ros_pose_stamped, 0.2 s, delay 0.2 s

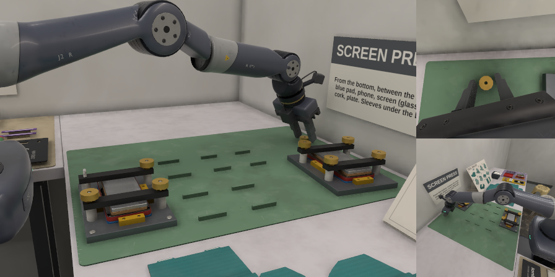R 848 147 21, 49 13 -86, 25 -97 0, 39. Base. Camera 236 -635 320, 37 88 -31, 92 -38 1
pose: {position: {x: 0.8482, y: 0.1473, z: 0.0211}, orientation: {x: -0.958, y: -0.122, z: -0.259, w: 0.033}}
gripper: {position: 0.0388}
base: {forward: 0.0000, left: 0.0000, turn_left: 0.000}

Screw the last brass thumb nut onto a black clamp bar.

pose: {position: {x: 0.8480, y: 0.1472, z: 0.0212}, orientation: {x: -0.958, y: -0.122, z: -0.258, w: 0.033}}
gripper: {position: 0.0222}
base: {forward: -0.0001, left: -0.0002, turn_left: 0.000}
